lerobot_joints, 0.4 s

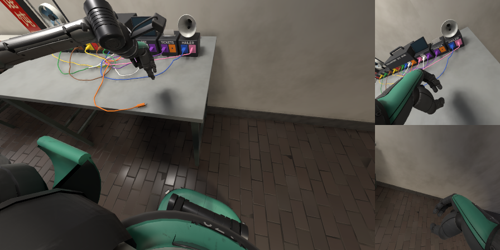R joints 148 84 -83 113 -90 110 -139, 393 -384 360, 1 1 -100, 96 -27 0, 24, tips 15 27 124, 24 66 125, 6 66 125, -10 40 66, -21 39 59. L joints 128 83 -111 130 57 -78 82, 495 320 108, 10 -6 -99, -86 -51 -5, 20, tips 15 -29 124, 24 -64 125, 6 -64 125, -10 -40 66, -21 -39 60. Torso joints 175. Base. Head 21 46. Camera 163 30 384, 48 25 -84, 35 -93 -8
{"right_j1.pos": 148.4, "right_j2.pos": 83.8, "right_j3.pos": -82.6, "right_j4.pos": 113.0, "right_j5.pos": -90.1, "right_j6.pos": 109.6, "right_j7.pos": -139.1, "right_grip.pos": 25, "right_thumb_x.pos": 15.2, "right_thumb_y.pos": 27.2, "right_thumb_z.pos": 124.3, "right_index_x.pos": 23.7, "right_index_y.pos": 65.5, "right_index_z.pos": 124.9, "right_middle_x.pos": 6.3, "right_middle_y.pos": 66.3, "right_middle_z.pos": 125.1, "right_ring_x.pos": -9.8, "right_ring_y.pos": 40.2, "right_ring_z.pos": 66.0, "right_little_x.pos": -21.3, "right_little_y.pos": 39.1, "right_little_z.pos": 59.4, "left_j1.pos": 128.1, "left_j2.pos": 82.9, "left_j3.pos": -111.1, "left_j4.pos": 129.9, "left_j5.pos": 56.8, "left_j6.pos": -78.4, "left_j7.pos": 82.3, "left_grip.pos": 20, "left_thumb_x.pos": 14.8, "left_thumb_y.pos": -29.4, "left_thumb_z.pos": 124.1, "left_index_x.pos": 23.5, "left_index_y.pos": -63.8, "left_index_z.pos": 125.4, "left_middle_x.pos": 6.2, "left_middle_y.pos": -64.0, "left_middle_z.pos": 125.1, "left_ring_x.pos": -9.7, "left_ring_y.pos": -39.9, "left_ring_z.pos": 65.8, "left_little_x.pos": -21.3, "left_little_y.pos": -39.3, "left_little_z.pos": 59.8, "t1.pos": 174.6, "forward.pos": 0.0, "left.pos": 0.0, "turn_left.pos": 0.0, "pan.pos": 21.2, "tilt.pos": 45.9}

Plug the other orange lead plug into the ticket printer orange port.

{"right_j1.pos": 148.2, "right_j2.pos": 83.6, "right_j3.pos": -82.8, "right_j4.pos": 112.7, "right_j5.pos": -90.3, "right_j6.pos": 109.3, "right_j7.pos": -139.2, "right_grip.pos": 25, "right_thumb_x.pos": 15.2, "right_thumb_y.pos": 26.8, "right_thumb_z.pos": 124.0, "right_index_x.pos": 23.8, "right_index_y.pos": 65.9, "right_index_z.pos": 124.7, "right_middle_x.pos": 6.3, "right_middle_y.pos": 67.0, "right_middle_z.pos": 124.8, "right_ring_x.pos": -9.8, "right_ring_y.pos": 39.9, "right_ring_z.pos": 65.6, "right_little_x.pos": -21.0, "right_little_y.pos": 39.1, "right_little_z.pos": 59.3, "left_j1.pos": 127.9, "left_j2.pos": 82.4, "left_j3.pos": -111.2, "left_j4.pos": 129.4, "left_j5.pos": 56.8, "left_j6.pos": -78.1, "left_j7.pos": 82.3, "left_grip.pos": 20, "left_thumb_x.pos": 15.0, "left_thumb_y.pos": -28.9, "left_thumb_z.pos": 124.2, "left_index_x.pos": 23.7, "left_index_y.pos": -63.3, "left_index_z.pos": 125.4, "left_middle_x.pos": 6.5, "left_middle_y.pos": -63.4, "left_middle_z.pos": 125.2, "left_ring_x.pos": -9.7, "left_ring_y.pos": -39.9, "left_ring_z.pos": 65.8, "left_little_x.pos": -20.7, "left_little_y.pos": -39.5, "left_little_z.pos": 59.2, "t1.pos": 174.5, "forward.pos": -53.2, "left.pos": -15.0, "turn_left.pos": 9.0, "pan.pos": 21.2, "tilt.pos": 45.9}
